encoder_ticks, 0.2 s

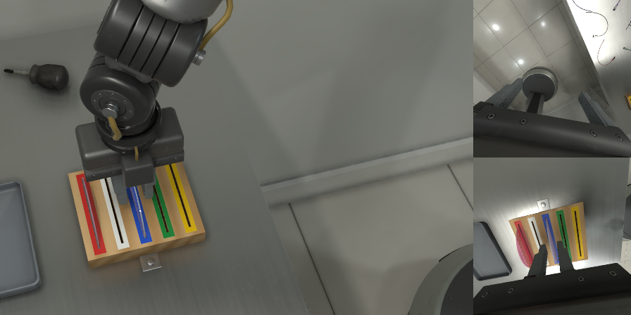R joints -49 115 6 82 -46 21 59, 403 -676 53, 0 0 -100, -70 71 0, 20. L joints 136 -16 -123 77 -53 52 -172, 497 -79 315, 0 0 -100, 0 -100 0, 110. Torso joints 705. Camera 806 -386 836, -53 -21 -82, -46 89 6
1488,3359,2113,2985,1529,2292,2722,20,3590,1864,654,2920,1450,2645,89,110,705

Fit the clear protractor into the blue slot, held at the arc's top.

1495,3358,2110,2987,1526,2292,2721,20,3590,1864,654,2919,1450,2645,89,110,705
